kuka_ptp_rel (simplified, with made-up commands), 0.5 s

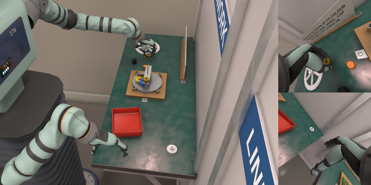R joints 17 14 -22 125 49 -118 58, 408 -114 163, 0 0 -100, 96 26 0, 81, tips 13 -10 103, 18 89 104, 3 90 105. L joints -3 49 6 86 46 -64 53, 393 577 40, 0 0 -100, -81 -59 0, 20, tips 13 -23 104, 21 -54 105, 6 -55 105. Torso joints 334. Base. Camera 614 -592 928, -16 70 -70, 97 23 1

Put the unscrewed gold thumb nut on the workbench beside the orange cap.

R: PTP_REL {A1 -0.01, A2 -0.04, A3 -0.04, A4 0.04, A5 -0.03, A6 -0.06, A7 0.04}
L: PTP_REL {A1 0.74, A2 -1.42, A3 -1.31, A4 -3.38, A5 -2.33, A6 3.84, A7 -2.04}
L: GRIP(4.2)
